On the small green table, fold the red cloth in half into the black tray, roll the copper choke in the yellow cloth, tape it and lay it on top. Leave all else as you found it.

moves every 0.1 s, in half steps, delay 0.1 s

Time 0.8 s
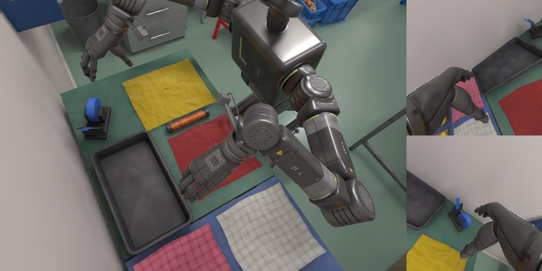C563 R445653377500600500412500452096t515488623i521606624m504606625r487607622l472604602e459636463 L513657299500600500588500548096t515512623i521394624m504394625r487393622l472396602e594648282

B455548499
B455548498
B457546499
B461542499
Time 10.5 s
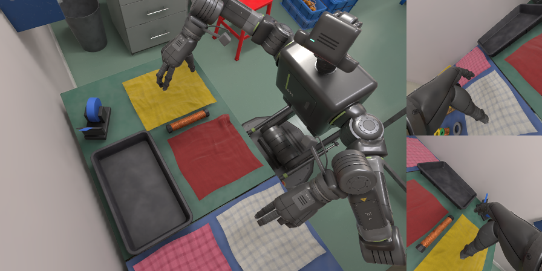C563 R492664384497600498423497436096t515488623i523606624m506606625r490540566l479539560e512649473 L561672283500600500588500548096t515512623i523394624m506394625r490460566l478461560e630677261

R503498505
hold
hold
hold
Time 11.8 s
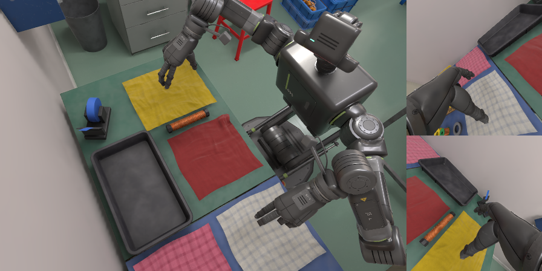C563 R493664385500600500423500436096t515488623i523606624m506606625r490540566l479539560e512649472 L561672283500600500588500548096t515512623i523394624m506394625r490460566l478461560e630677261

Le530470497
Le538462498
Le531468499
Le530470500
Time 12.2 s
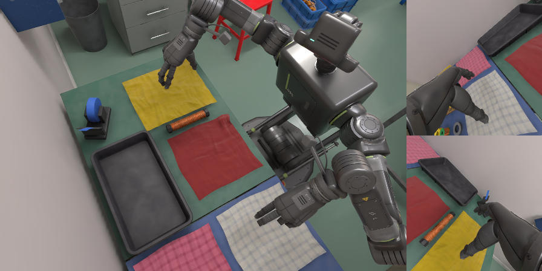C563 R493664385500600500423500436096t515488623i523606624m506606625r490540566l479539560e512649472 L561672283500600500588500548096t515512623i523394624m506394625r490460566l478461560e634672261

hold
hold
hold
R502500499i500498501 L499500503i501502501
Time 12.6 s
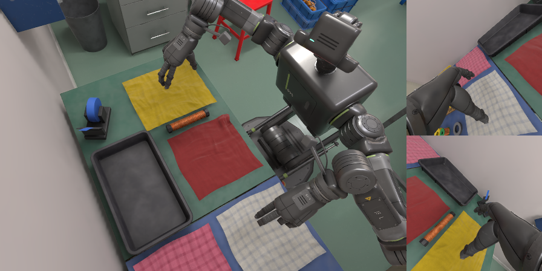C563 R493664385500600501423500436096t515488623i523606624m506606625r490540566l479539560e512649472 L561672283500600500588500548096t515512623i523394624m506394625r490460566l478461560e638668261

R510514493t500506501i500491501m500494500 L493510513500502500500t500494501i500509501m500506500
R517530481t500511501i500486501m500488500 L483524527500504500500t500489501i500514501m500512500
R528554469t500512501i501488500m500488500e492508489 L469544549500508500500t500488501i500512500m500512500e475508500
R537570455t500512500i501492500m500488500e487510480 L458558561500510500500t500488500i500508500m500512500
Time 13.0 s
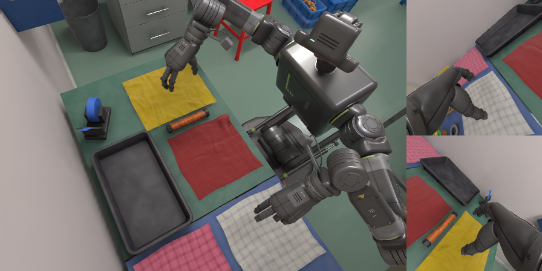C563 R495668383500600501423500436085t515496624i523593626m506597625r490540566l479539560e511650472 L559676287500600500589500546084t515504624i523407626m506403625r490460566l478461560e637669261

R544584451t500505500m500495500 L452566571499512498500t500495500m500505500
R546588447499500498500t500505500m500495500 L450570575499512498500t500495500m500505500
R546586446t500507500i499497500l500500499 L450570575500514500500t500493500i500503500r500500499l501499499
R546588447t500502500i500499500 L453572576501514502500t500498500i500501500l501500500
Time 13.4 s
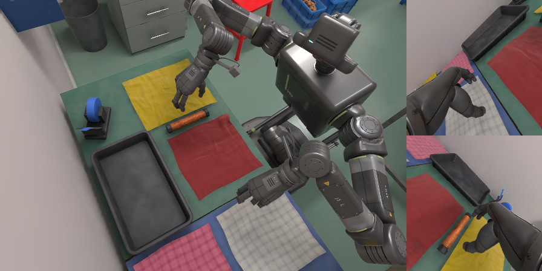C563 R503684372500600500423501436069t515505624i524588626m506589625r490540566l479539560e508652466 L549689300501600500592499539068t515495624i523412626m506411625r490460566l478461560e626673262

R546586447t500505500i500498500m500497500 L453570573501512502500t500494500i500502500m500503500l500500499
R544582451t500498500i500501500m501500500e484524441 L454566571500512500500t500502500i500499500m501500500l500500501e435530522
R534564461e489518451 L463552557500510500500e450522521
R526544472m500501500 L475536541m500499500
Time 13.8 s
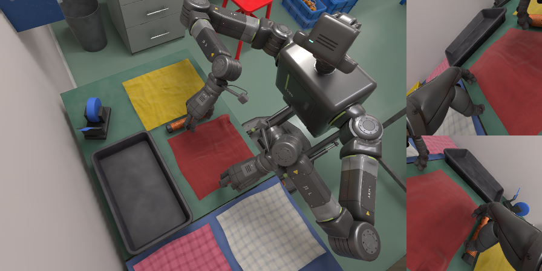C563 R512701362501600500423501436064t515508624i524587626m506587625r490540566l479539559e504657454 L539703314502600500595499531063t515492624i523413626m507413625r490460566l479461560e613679265

R515522485 L489518522
R507508496 L496506509500502500500
hold
R501498502
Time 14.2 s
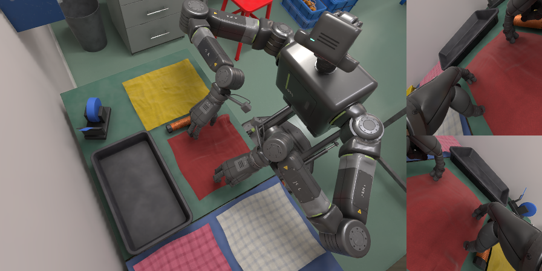C563 R514706360500600500423501436066t515506624i524587626m506587625r490540566l479539559e503659449 L536707318501600500596499529066t515494624i523413626m506413625r490460566l479461560e608682267

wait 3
L503496501
L503494501
hold
hold
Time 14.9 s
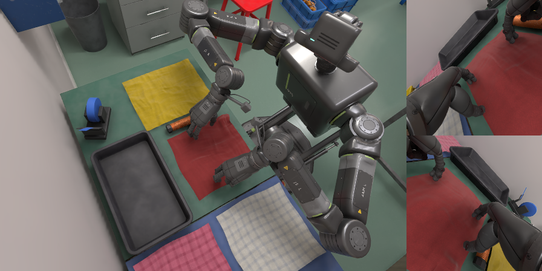C563 R514706360501600500423501436066t515506624i524587626m506587625r490540566l479539559e503659449 L536707318501600500596499529066t515494624i523413626m506413625r490460566l479461560e608681267

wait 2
R504502503500498500500 L504502503
R504506503 L504506503
R502508504 L504508503
R501508502 L501508502
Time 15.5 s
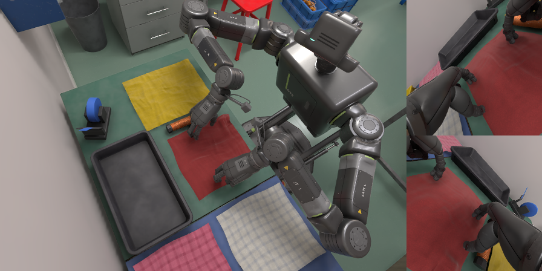C563 R514707360501600500423501436066t515506624i524587626m506587625r490540566l479539559e503660450 L537707318501600500596499529066t515494624i523413626m506413625r490460566l479461560e609682267

R501508502 L501508502
R503508501 L501508502
R503508501 L503508501
R501508502 L503508501
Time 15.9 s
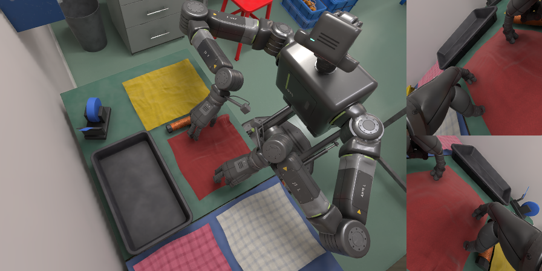C563 R514709360501600500423501436066t515506624i524587626m506587625r490540566l479539559e503661450 L537710318501600500596499529066t515494624i523413626m506413625r490460566l479461560e609683267

R501508502 L501508502
R501508502 L501510502
R500496500 L503498501
L503496501i501499500
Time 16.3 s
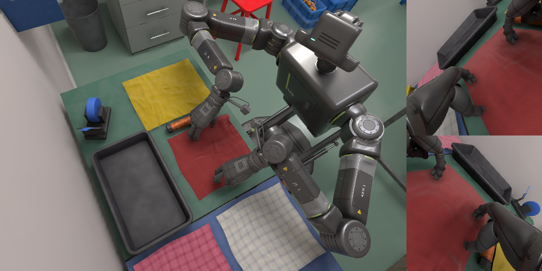C563 R514710360500600500423500436066t515506624i524587626m506588625r490540566l479539559e503662450 L537710318500600500596500529065t515494624i523413626m506413625r490460566l479461560e609684267

hold
R503496501
hold
Lm500499500
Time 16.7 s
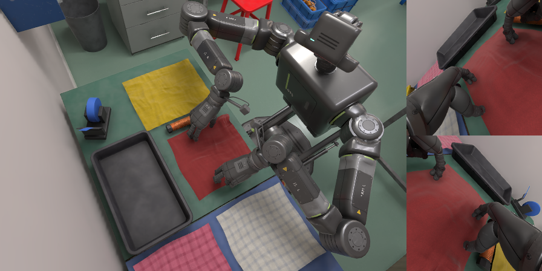C563 R514710360501600500423501436066t515506624i524587626m506587625r490540566l479539559e503662450 L537710318501600500596499529066t515494624i524412626m506413625r490460566l479461560e609683267

R501500502 L501500502500498500500
R502506504 L502506504
R502508504 L504508503499498503500
hold
Lm500500501
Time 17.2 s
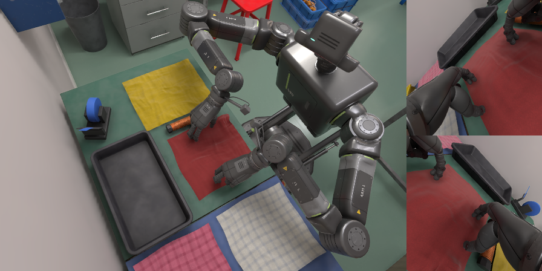C563 R514710360500600500423500436067t515506624i524587626m506588625r490540566l479539559e503662450 L537710318500600500595500530066t515494624i524412626m506412625r490460566l479461560e609684267

hold
hold
R498504501t500505500i500496500m500495501 L499506498t500495500i500504500m500505500
R496504500t500511500i500491500m500489501 L496506497t500489500i500510500m500510500
R495504498t500512500i500489500m500488500 L494506497t500488500i500511500m500512500
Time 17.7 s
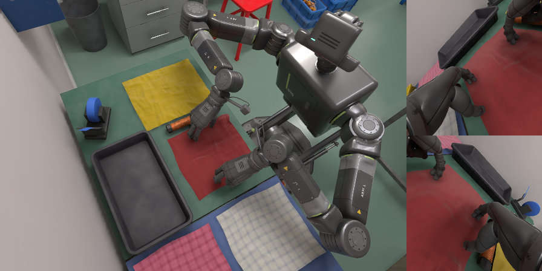C563 R514710360500600500424500436063t515508624i524585626m506586625r490540566l479539559e503662450 L537710318499600500595501530065t515494624i524414626m506414625r490460566l479461560e609684267

R495506498t500511500i500489500m500495500 L494506497t500488500i500511500m500512500
R495506498t500510500i500488500m500502500 L496508497t500502500i500512500m500512500
R495506498t500498500i500487500 L496508497i499513500m500512500
R495506498 L495508496i499502499m500512500
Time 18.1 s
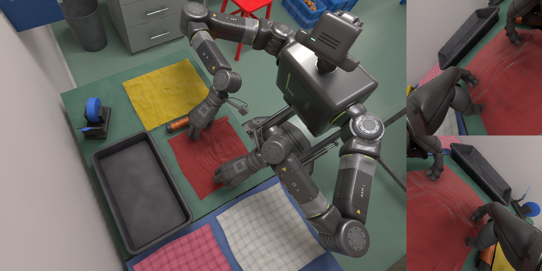C563 R513710359500600500423500436046t515517625i524574626m507582625r490540566l479539559e503663450 L535710317499600500595501530048t515489625i525424626m507428625r490460566l479461560e609684267

R495506498t501511498i499493498m499491499r500500499 L496508497t500493499i499506498m500502499l500500499
R496506500502500499500t502525495i498489496m499484497r500500497l501500498 L496508497t501478498i498510498m499504498r500500498l500500498
R496506500t503533491i497485495m499481496 L495506496t502466495i498515497m499509496r500500497l501500497
R495504498t502525492i498485496m500485496r500500497l501501497 L493506495t503464492i498516496m499511495r500500497
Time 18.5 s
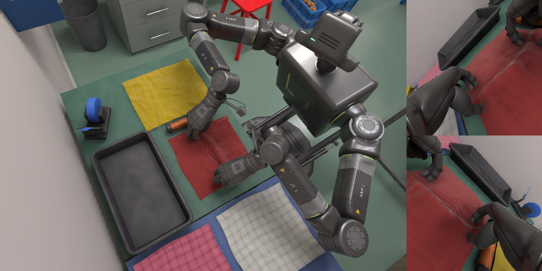C563 R511711358500600499423500436021t516532622i523565624m506572624r490540564l479539558e503663449 L534710317500600500595500530037t515486624i523432625m506435624r490460564l479461559e608684267

R494502497t501515494i499488497m500489497r500500497 L493506495t503470491i499513496m500511496r500500497l501499497
R495498498t500509497i499491498m500492499r500500497l501500498 L494502497500500500500t501484495i499510498m500509498r500500497
R495498498t501510496i499491497m500495499r500500497l500500498 L496500497i499509498m500508499r500500497l500500498
R492500498t501511496i499489497m500495500l500500498 L494500497t501489496i499510498m500508498r500500497l500500498
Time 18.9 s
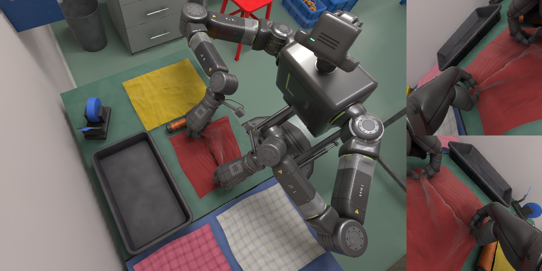C563 R510711358501600500423500436000t517546618i523556623m506557621r490540561l479539555e503663449 L532711316500600500595500530000t517459619i522445622m506446621r490460561l479460555e608684267

R491500496t501512496i498488497m500496500r500501497l500500498 L493502495t501486495i499511497m499509497l500500498
Rt501511496i498489497l500501498 L494502497t501486495m499509497r500499498l500499498
R497502499t501509498i498491498m500499501r500501498l500501498 Lt500488496i499510497m499508497r499499498l500499498
Rt501505499i500494498m500501501 Lt499493498i499507498m500504499
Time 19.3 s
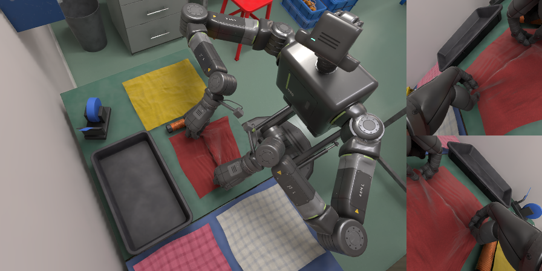C563 R509711357501600500423500436000t516545620i522553624m506554621r490541558l479540552e503663449 L531711315500600500595500530000t518461621i523446624m505450622r491459558l479460553e608684267

R498502501t500501500i500496499m500502502r500501499l500501499 Lt499497500i499505499m501502500r500499499l500499498
Rt501498501i500498500m500502502 L500504500t498499501i500503500m501500501
Rt501496502i500499501m500503502r499502499 Lt498501501m501499501r500498499
Rt501496502i500500501r499501501l500500501 Lt499501501i500501501r499499500l500500501
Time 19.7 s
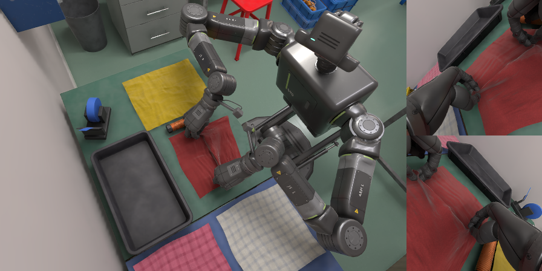C563 R509711357500600500423500436000t514543621i523550624m506556623r490541557l478541551e503663449 L531711315500600500595500530000t517463623i523449624m506451623r490458556l478458551e608684267

Rr500500502l501499502 Lm500500501r500500502l501501502
Rt502504499i500498499m500498499r500499503l501499503 Lt499495499i499503499m500503500r500501503l501501503
Rt503512496i499494498m500494498r500500501l501500501 Lt500487496i499507498m499506498
Rt503516494i498492497m500493497r500501499l500501499 Lt501483493i498509496m499508496r500500499l500499500
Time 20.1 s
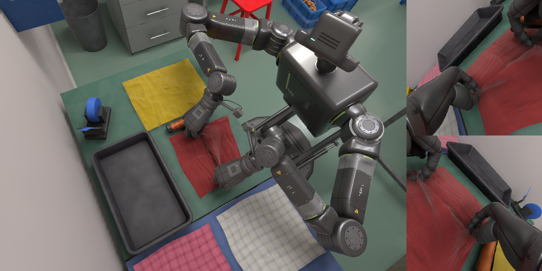C563 R508711357500600500423500436000t514542622i523549624m506557624r490541559l479540554e503663449 L531710315500600500595500530000t516464623i523450624m506451624r490458559l479459553e607684267

Rm500494498r500501498 Lt501482493l500499498
Rt503513494i497492496r500501498l500501498 Li498509496r500499498
Lm500507497r500499498
Rm500495498r500501499
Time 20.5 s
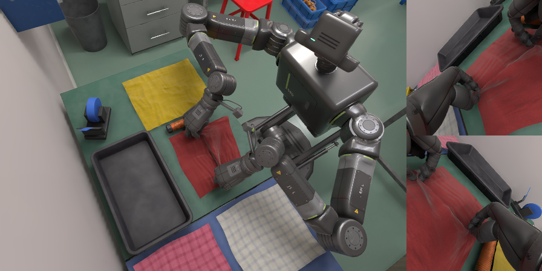C563 R508711357500600500423500436000t514546621i523549624m506553623r490543557l478542552e503663449 L531710315500600500595500530000t517464623i523450625m506453623r490458557l478459552e607684267

Ri498491497
Lt500481493i497510496
R502498504t504513495 L502500504
R502484504 L504486503m498508496
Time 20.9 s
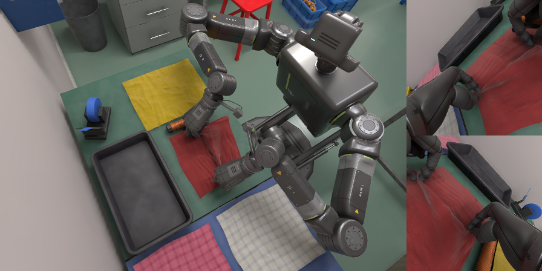C563 R509710357500600500423500436000t513545621i522549625m506553623r490543556l478542551e503663449 L531710315500600500595500530000t517464623i524450625m508453624r490457556l478458551e608684267

R504462503i498491496 L505464504t500480493
R504438503497500504500t504514494i498490496e505466502 L505440504499500503500i497511496
R506424503m499494498r500500499e506460503 L505424504498500505500
R504416503496500505500e508460502 L503418501497500506500t500479493m497509496
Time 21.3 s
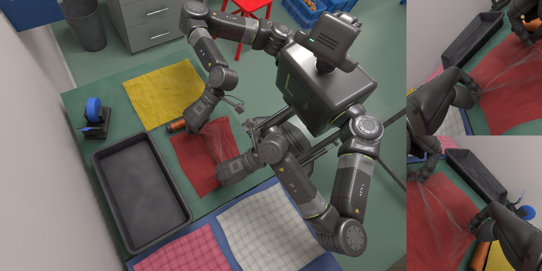C563 R509704357500600500423500436000t514545622i523549625m506553623r490543556l478542551e503660449 L531705315500600500595500530000t518464624i525450625m508453624r490457556l478458551e606681268

R501434502m499494497e506470503 L500434500t500479492
Rt504515494i498492496m500494497 L500466500t500477492i495511495m497509495
Li494512495
hold
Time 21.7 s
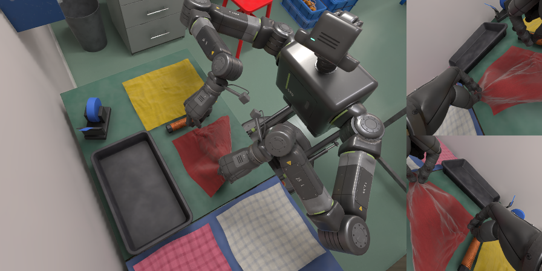C563 R509692357498600498423497436000t514546622i524548625m506552623r490543556l478542551e504654450 L531692315497600499595503530000t518464624i526451625m507454624r490457556l478458551e604675268

R503496501t502507498i498496498m500498499r499501498l500501498 L501496502
Rt501497500i499500500m500502501 Li496513494
Rt500497500m500503501r500500501l500499501
R501500502i500499500r500498503l501498503
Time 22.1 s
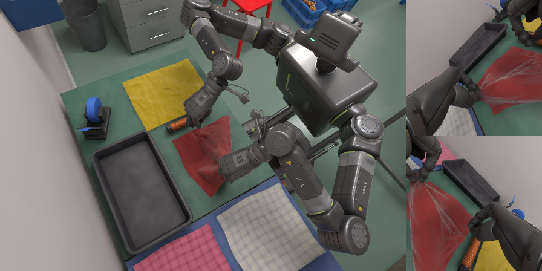C563 R509692357498600498423497436000t514545622i524550625m506554624r490544554l478543550e504653450 L531692315497600499595503530000t517464625i522450626m507455624r490457556l478458551e604675268

Rm500501500r500498504l501498504 Li499514494
Rr500499502l500500501
R504498503500496500500t501496501i500503500m500502500r500500502l501500502 L503508501
R506498503500488500500t501485503i502514502m500512502r500499504l501498503 L505524504501500497500
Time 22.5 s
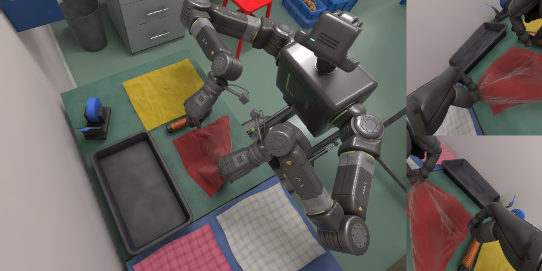C563 R509692357498600498423497436000t513543622i524549625m506556624r490542558l478541553e504654450 L531692315497600499595503530000t518464625i521450626m507455624r490457556l478458551e604675268

R512500505500478500500t502474503i502527502m500518501l500499503 L509546509503502496500
R517502507500470500500t501475501i500525500m500518500l501498503 L513564511502502495500
R521502509500462500500m500514499r500500502l501499503 L516564512
R522502511502460499500i498507498r500500502 L515552510501500497500
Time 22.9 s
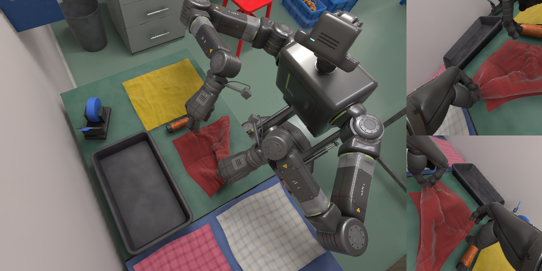C563 R511693358498600498435497424043t515517625i525575627m506575625r490541562l479539557e504655453 L533702317500600500596500529000t518464625i521450626m507455624r490457556l478458551e605679268

R522502511502458499500r500500502 L511530508
R523500508500458500500r500500502l500500501 L506514503
R521502509500458500500i500501500e504512523
R521502509502460499500l500501501
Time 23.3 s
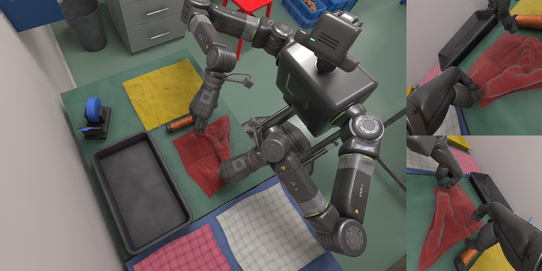C563 R515693360499600498459498409053t515513624i524580625m506581625r490541565l479538559e505659458 L535708318501600500596499529000t518464625i521450626m507455624r490457556l478458551e607684268

R521502509502460499500
R523502508502460499500r500499501
R523504508500458500500
R521504509500458500500
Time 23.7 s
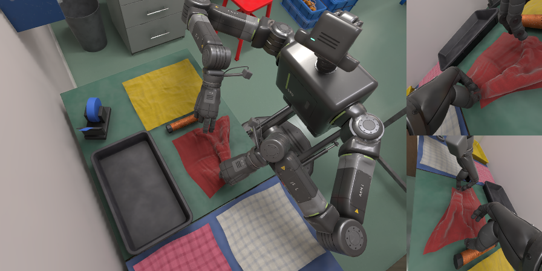C563 R519694362500600499486499401053t515513624i524580625m506581625r490540566l479539560e505661461 L535708318501600500596499529000t518464625i521450626m507455624r490457556l478458551e607684268

R520504507500458500500
R520504507500458500500
R520506507502460499500
R520506507502460499500
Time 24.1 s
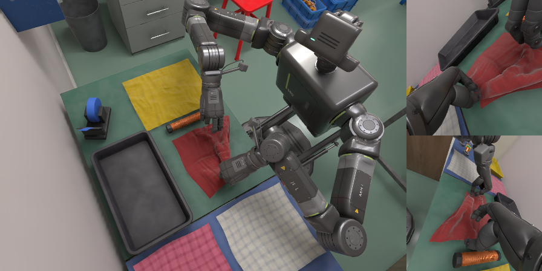C563 R523695363500600499515499401053t515513624i524580625m506581625r490540566l479539560e505665462 L535708318501600500596499529000t518464625i521450626m507455624r490457556l478458551e607684268

R519506506501460502500e496510489
R519506506501458502500e495510487
R519508506500458500500e496512484
R518508504500458500500
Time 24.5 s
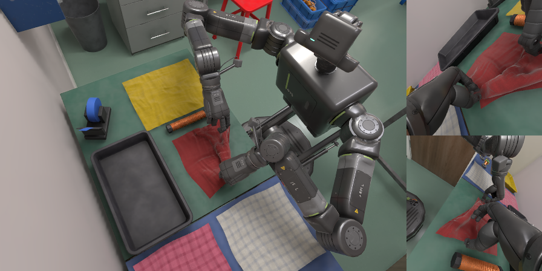C563 R526697364499600500538500408053t515513624i524580625m506581625r490540566l479539560e504667460 L535708318501600500596499529000t518464625i521450626m507455624r490457556l478458551e607684268

R518510504500458500500
R516510505500460500500
R516512505502460499500
R515510503500460500500
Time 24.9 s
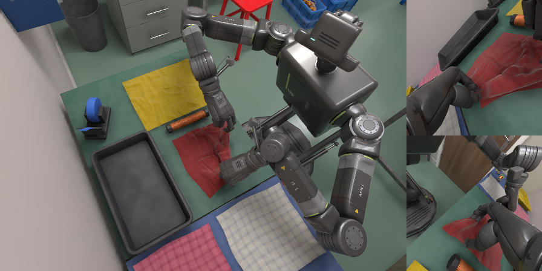C563 R530699365500600500563500422053t515513624i524580625m506581625r490540566l479539560e503670456 L535708318501600500596499529000t518464625i521450626m507455624r490457556l478458551e607684268

R517510502500458500500
R517510502500458500500
R518512504501458502500e496506468
R516510505501460502500
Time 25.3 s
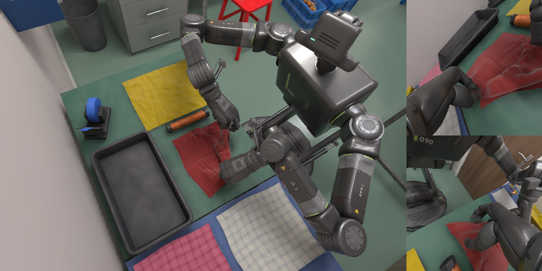C563 R533702365500600500584500446053t515513624i524580625m506581625r490540566l479539560e502674450 L535708318501600500596499529000t518464625i521450626m507455624r490457556l478458551e607684268

R514508504500466500500
R511506503500474500500
R505504502500484500500
hold
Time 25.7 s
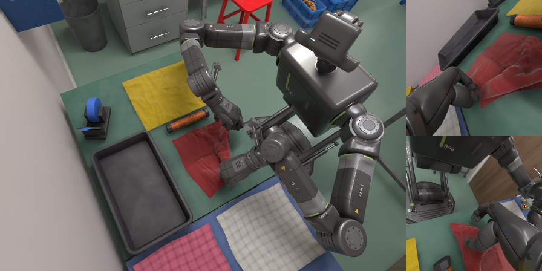C563 R535704366499600500594500466053t515513624i524580625m506581625r490540566l479539560e502675445 L535708318501600500596499529000t518464625i521450626m507455624r490457556l478458551e607684268

R503498501
hold
hold
R492506498500514500500
R484516495500526500500
